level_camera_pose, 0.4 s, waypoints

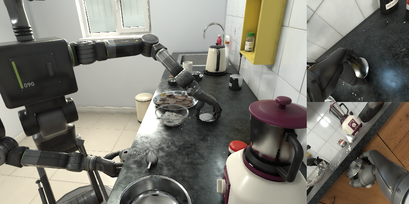R -138 556 655, 84 9 54, 54 0 -84, 68, tips 15 6 124, 20 88 125, 4 89 125, -13 89 121, -28 89 109. L 230 479 818, 3 100 -1, -100 3 9, 72, tips 15 -2 124, 22 -89 125, 4 -89 125, -13 -82 121, -28 -84 109. Camera 1410, -3 42 91, 100 6 0
R465639414584509554554500416068t500500500i500500500m500500500r500500500l500500500 L558620455503600499400503509072t500500500i500500500m500500500r500500500l500500500

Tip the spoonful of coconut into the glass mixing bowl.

R465639414584509554554500416054t501522499i500489500m500494500r501496500 L561619467503600498401503511057t501469498i499518499m500509499r500503499
